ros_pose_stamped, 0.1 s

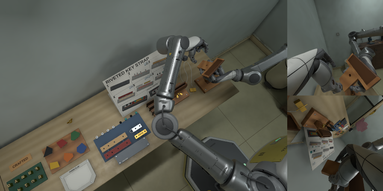R 611 -30 278, 95 24 17, -18 93 -31, 27, tips 14 21 134, 15 80 135, 7 49 68, -11 47 60. L 656 -14 340, -38 -36 -85, -17 93 -33, 39, tips 12 -11 134, 16 -85 135, 7 -47 80, -11 -44 71. Base. Camera 380 517 1135, 30 -20 -93, -56 -83 0
right_pose: {position: {x: 0.6111, y: -0.0304, z: 0.2783}, orientation: {x: -0.180, y: 0.617, z: -0.028, w: 0.766}}
right_gripper: {position: 0.0273}
right_thumb: {thumb_x: 0.0137, thumb_y: 0.0210, thumb_z: 0.1339}
right_index: {index_x: 0.0150, index_y: 0.0805, index_z: 0.1352}
right_middle: {middle_x: 0.0072, middle_y: 0.0485, middle_z: 0.0680}
right_ring: {ring_x: -0.0107, ring_y: 0.0471, ring_z: 0.0602}
left_pose: {position: {x: 0.6556, y: -0.0136, z: 0.3396}, orientation: {x: 0.047, y: -0.960, z: 0.180, w: 0.208}}
left_gripper: {position: 0.0388}
left_thumb: {thumb_x: 0.0121, thumb_y: -0.0113, thumb_z: 0.1342}
left_index: {index_x: 0.0160, index_y: -0.0852, index_z: 0.1355}
left_middle: {middle_x: 0.0069, middle_y: -0.0473, middle_z: 0.0803}
left_ring: {ring_x: -0.0107, ring_y: -0.0436, ring_z: 0.0708}
base: {forward: 0.0000, left: 0.0000, turn_left: 0.000}

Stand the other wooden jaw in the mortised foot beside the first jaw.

right_pose: {position: {x: 0.6021, y: -0.0367, z: 0.2661}, orientation: {x: -0.178, y: 0.657, z: 0.010, w: 0.732}}
right_gripper: {position: 0.0126}
right_thumb: {thumb_x: 0.0236, thumb_y: 0.0553, thumb_z: 0.1230}
right_index: {index_x: 0.0206, index_y: 0.0477, index_z: 0.1251}
right_middle: {middle_x: 0.0071, middle_y: 0.0480, middle_z: 0.0684}
right_ring: {ring_x: -0.0107, ring_y: 0.0472, ring_z: 0.0602}
left_pose: {position: {x: 0.6859, y: -0.0196, z: 0.3182}, orientation: {x: 0.086, y: -0.971, z: 0.151, w: 0.161}}
left_gripper: {position: 0.0284}
left_thumb: {thumb_x: 0.0137, thumb_y: -0.0205, thumb_z: 0.1341}
left_index: {index_x: 0.0161, index_y: -0.0804, index_z: 0.1355}
left_middle: {middle_x: 0.0069, middle_y: -0.0473, middle_z: 0.0804}
left_ring: {ring_x: -0.0108, ring_y: -0.0436, ring_z: 0.0709}
base: {forward: 0.0000, left: -0.0001, turn_left: 0.000}
